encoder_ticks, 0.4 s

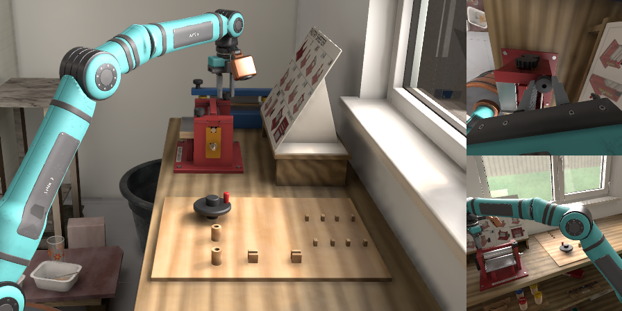R joints -73 31 57 0 92 121, 323 853 969, 0 0 -100, 75 66 0, 30. Base. Camera 994 -901 1459, -32 88 -35, 94 35 2
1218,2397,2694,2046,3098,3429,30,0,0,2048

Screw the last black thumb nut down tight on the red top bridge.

1218,2398,2692,2047,3100,3270,0,0,0,2048
